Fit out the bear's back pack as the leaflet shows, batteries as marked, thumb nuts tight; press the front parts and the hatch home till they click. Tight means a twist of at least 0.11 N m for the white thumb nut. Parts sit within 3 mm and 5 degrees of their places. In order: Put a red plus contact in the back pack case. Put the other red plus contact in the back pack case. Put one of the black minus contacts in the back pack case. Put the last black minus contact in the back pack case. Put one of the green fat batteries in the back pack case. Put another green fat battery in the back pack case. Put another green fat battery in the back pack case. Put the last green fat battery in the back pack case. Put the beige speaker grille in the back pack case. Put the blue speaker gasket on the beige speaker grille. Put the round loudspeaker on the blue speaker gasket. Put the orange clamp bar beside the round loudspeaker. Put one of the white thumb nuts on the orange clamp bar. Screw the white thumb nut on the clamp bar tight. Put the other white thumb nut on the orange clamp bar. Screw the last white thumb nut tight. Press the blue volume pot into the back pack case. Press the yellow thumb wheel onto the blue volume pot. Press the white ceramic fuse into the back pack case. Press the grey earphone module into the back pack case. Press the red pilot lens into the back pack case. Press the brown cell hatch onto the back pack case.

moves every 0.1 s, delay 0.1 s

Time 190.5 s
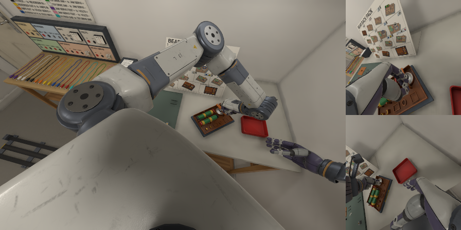C560 R604619284417541538555561557096t515488623i521606624m504606625r487607622l472604602e617575170 L577638337499600500542500409008t516466624i524443625m506442625r490457556l478458551e523550343 E547560

Lt497488496i499507498m500507498
hold
L500499500500499500500t499494498i499503499m500504499
L500497500500498500500t501500500i499500500m500501499
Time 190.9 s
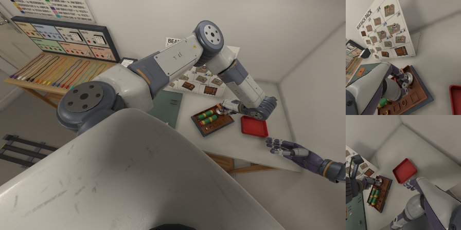C560 R604619284417541538555560557096t515488623i521606624m504606625r487607622l472604602e617574170 L577638337500600500542500409008t514466624i524444626m506441626r490457556l478458551e522549343 E547560

L500497500500495500500t501502500i500497500m500498499
L500498500500491500500t501503500i500496500m500496499
L500499500500479500500t501506499i500491499m500494499r500501502l500501501
L500500500500461500500t500506500r500500504l500501504
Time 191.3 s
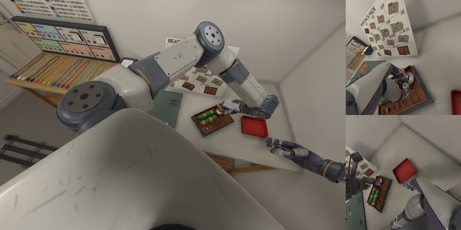C560 R604619284417541538555560557096t515488623i521606624m504606625r487607622l472604602e618574170 L577638337500600500551500414015t515469624i524440626m506438625r490457556l478458551e523550343 E547560

L500501500500449500500t500503500i500495500m500497500r500501503l500501503
L500501500500447500500r500503504l501501505
L499500500500450500500t500499500r500502504
L499500500500454500500r500502504l501501504
